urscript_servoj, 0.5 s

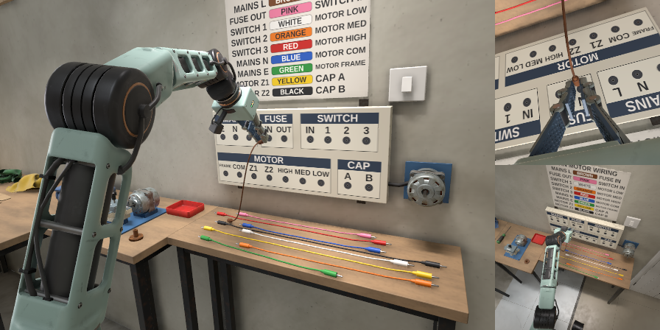R joints 21 15 39 74 -28 46 25, 699 72 281, 77 -1 -64, 1 100 1, 11. Torso joints 89. Base. Camera -86 -352 412, 83 50 -23, 50 -86 -6
servoj([0.3635, 0.2659, 0.6885, 1.2982, -0.4928, 0.8091, 0.4349])
rq_move(235)
set_torso([0.089])
set_base([0.000, 0.000, 0.0000])

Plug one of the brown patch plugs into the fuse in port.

servoj([0.3515, 0.3313, 0.7001, 1.2082, -0.4864, 0.8400, 0.3595])
rq_move(255)
